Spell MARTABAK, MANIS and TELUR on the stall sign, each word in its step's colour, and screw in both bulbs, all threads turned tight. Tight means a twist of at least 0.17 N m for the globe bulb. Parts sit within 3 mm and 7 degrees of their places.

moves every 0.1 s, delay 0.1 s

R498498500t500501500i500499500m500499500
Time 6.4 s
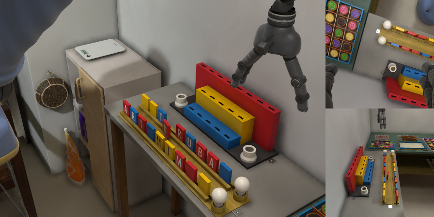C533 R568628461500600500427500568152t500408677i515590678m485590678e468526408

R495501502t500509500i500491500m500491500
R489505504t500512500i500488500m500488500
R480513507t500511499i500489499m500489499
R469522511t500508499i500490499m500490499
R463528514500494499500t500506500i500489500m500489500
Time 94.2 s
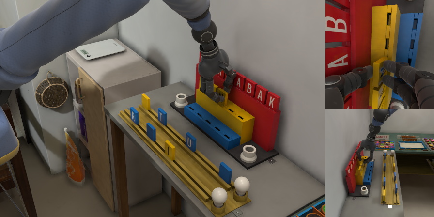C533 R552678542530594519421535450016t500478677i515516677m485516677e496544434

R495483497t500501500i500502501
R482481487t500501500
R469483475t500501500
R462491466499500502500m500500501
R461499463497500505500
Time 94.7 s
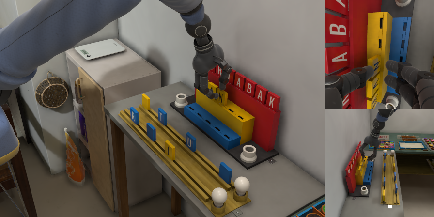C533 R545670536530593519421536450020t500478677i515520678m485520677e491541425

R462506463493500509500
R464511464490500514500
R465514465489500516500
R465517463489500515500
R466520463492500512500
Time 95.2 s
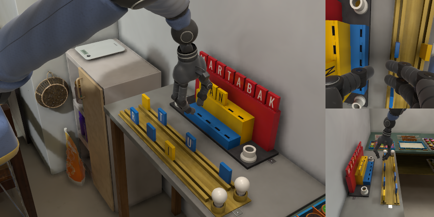C533 R524674516512599508416514447019t500478677i515520678m485520678e487542413

R467522465495500508500
R471524468
R477523476
R485518486
R493512494
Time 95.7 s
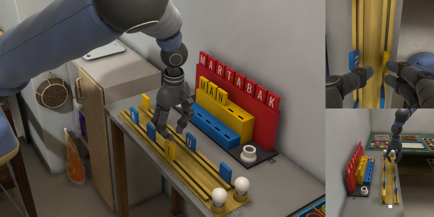C533 R508687497500600500415500447019t500478677i515520678m485520678e486549403

R497506498
hold
hold
hold
hold
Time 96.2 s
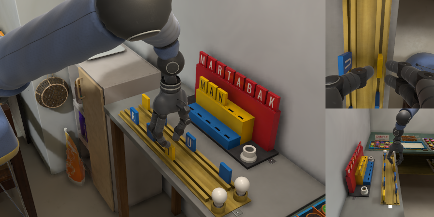C533 R507691496500600500415500447019t500478677i515520678m485520678e487551402

R499508500499501501500
R499517501t500505500i500495500m500495500
R499519501t500506500m500494500
R498514500t500506500i500494500m500494500
R498506499t500506500i500494500m500494500
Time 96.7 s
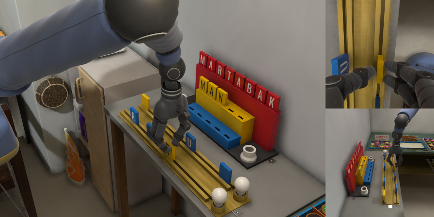C533 R507697496499600499415498447012t500482677i515517678m485517679e491554405

R498498500t500501499i500499499m500498499
R498490500t500504498i500497498m500497498
R500482501t500508496i500495497m500494497
R506469505t500510496i500493497m500493497
R514459510
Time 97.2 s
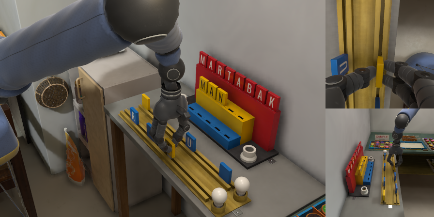C533 R507696496499600499415498447008t500484677i515514678m485514678e490553404

R523459517501500499500
R531464523501500498500
R536470526503500495500
R539475527505500492500
R539479527505500491500
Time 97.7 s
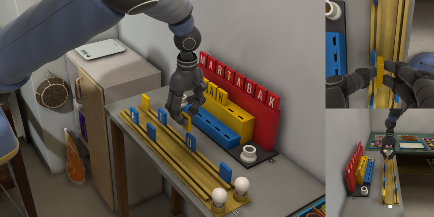C533 R521676506503600501415503447007t500484676i515514678m485514678e486542411

R540483528505500491500
R542488530505500493500
R542494530503500495500
R539501527502500497500
R533507523
